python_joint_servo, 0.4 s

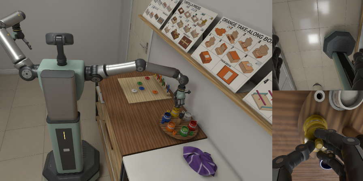R joints 25 118 -108 41 -38 69 -151, -102 -888 140, -8 -1 -100, -96 -27 8, 12, tips 0 -13 144, 23 4 144, 0 17 146, -23 4 144. L joints -18 147 21 87 -84 53 -159, 490 413 319, 0 0 -100, 0 -100 0, 126, tips 0 76 145, 23 -74 147, 0 -74 147, -23 -74 147. Torso joints 684. Base. Camera -1219 -258 1104, 79 -19 -58, -15 -98 12
right.servo_j([0.431, 2.063, -1.886, 0.719, -0.668, 1.202, -2.631])
right.gripper.move(0.012)
right.move_thumb(0.000, -0.013, 0.144)
right.move_index(0.023, 0.004, 0.144)
right.move_middle(0.000, 0.017, 0.146)
right.move_ring(-0.023, 0.004, 0.144)
left.servo_j([-0.316, 2.563, 0.367, 1.525, -1.458, 0.929, -2.771])
left.gripper.move(0.126)
left.move_thumb(0.000, 0.076, 0.145)
left.move_index(0.023, -0.074, 0.147)
left.move_middle(0.000, -0.074, 0.147)
left.move_ring(-0.023, -0.074, 0.147)
torso.move(0.684)
base.move(0.000, 0.000, 0.000)

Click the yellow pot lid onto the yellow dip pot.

right.servo_j([0.450, 2.020, -1.917, 0.695, -0.650, 1.206, -2.612])
right.gripper.move(0.000)
right.move_thumb(0.000, -0.008, 0.142)
right.move_middle(0.000, 0.008, 0.143)
left.servo_j([-0.315, 2.563, 0.366, 1.526, -1.458, 0.929, -2.772])
